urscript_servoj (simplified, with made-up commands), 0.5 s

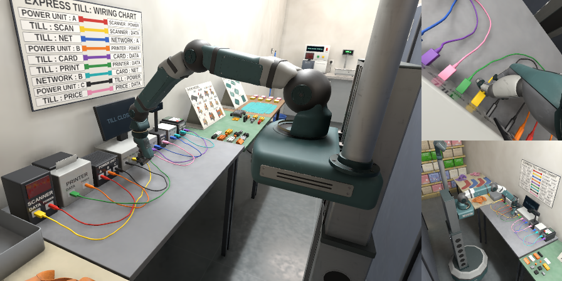R joints 8 73 63 45 170, 698 -100 837, 60 2 -80, -80 -2 -60, 0, tips 53 53 113, 22 44 118, 5 37 70. Torso joints 751. Base. Camera 22 709 1343, 36 -86 -36, -91 -40 5
servoj([0.1415, 1.2730, 1.0923, 0.7775, 2.9691])
rq_move(255)
set_thumb([0.053, 0.053, 0.113])
set_index([0.022, 0.044, 0.118])
set_middle([0.005, 0.037, 0.070])
set_torso([0.751])
set_base([0.000, 0.000, 0.0000])

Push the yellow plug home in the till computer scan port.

servoj([0.1422, 1.2831, 1.0643, 0.7868, 2.9648])
set_thumb([0.054, 0.053, 0.114])
set_index([0.020, 0.037, 0.117])
set_middle([0.005, 0.036, 0.070])
set_base([0.000, 0.000, -0.0002])
